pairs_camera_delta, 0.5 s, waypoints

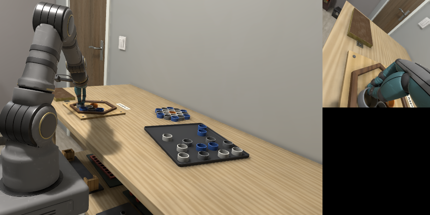R -349 -21 1154, -9 94 32, -3 -33 94, 0, tips 12 34 104, 18 41 105, 4 45 105. Base. Camera 374, 10 -95 -28

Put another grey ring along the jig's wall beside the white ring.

position x=+0 y=+7 z=-1 grip=+3 thumb thumb_x=+0 thumb_y=-4 thumb_z=+0 index index_x=+0 index_y=+4 index_z=+1 middle middle_x=+0 middle_y=+3 middle_z=+0 | base forward=+0 left=+0 turn_left=+0.0
